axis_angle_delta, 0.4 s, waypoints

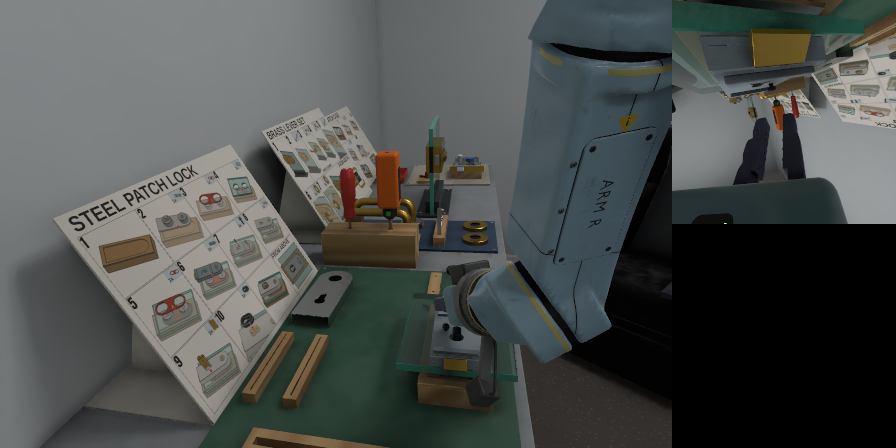R 511 -26 104, 77 -43 -48, 50 87 2, 17. Base. Camera 231 416 403, 68 -65 -34, -71 -70 -8

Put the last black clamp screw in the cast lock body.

position: 1.4 -1.4 3.0; rotation: 0.41 0.91 0.03 8.6
base: 0.0 0.0 0.0
